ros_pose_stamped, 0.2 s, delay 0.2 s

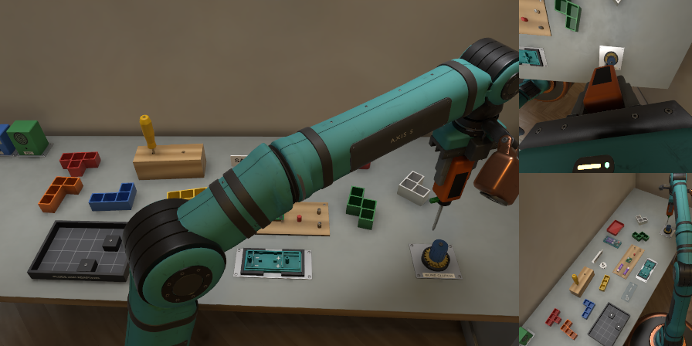R 742 200 262, -1 2 -100, 100 6 -1, 42. Base. Camera 308 -332 846, 9 73 -68, 98 -17 -5
pose: {position: {x: 0.7415, y: 0.2004, z: 0.2622}, orientation: {x: -0.686, y: -0.728, z: -0.004, w: 0.009}}
gripper: {position: 0.0419}
base: {forward: 0.0000, left: 0.0000, turn_left: 0.000}

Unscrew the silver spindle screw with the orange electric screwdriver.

pose: {position: {x: 0.7632, y: 0.1830, z: 0.2476}, orientation: {x: -0.686, y: -0.728, z: -0.004, w: 0.006}}
gripper: {position: 0.0320}
base: {forward: 0.0000, left: 0.0001, turn_left: 0.000}
